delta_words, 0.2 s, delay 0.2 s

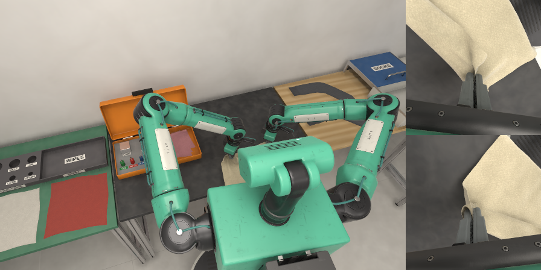R 314 1053 752, -1 100 -2, -44 -2 -90, 2. L 134 1056 685, 1 100 0, -47 1 -88, 2. Base. Camera 1142, 0 79 61, 100 0 0

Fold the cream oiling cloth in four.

R left 19 down 27 away 79 cw 15 tipright 1 close 1 L left 26 down 28 away 70 ccw 2 tipleft 1 close 2 B500500500
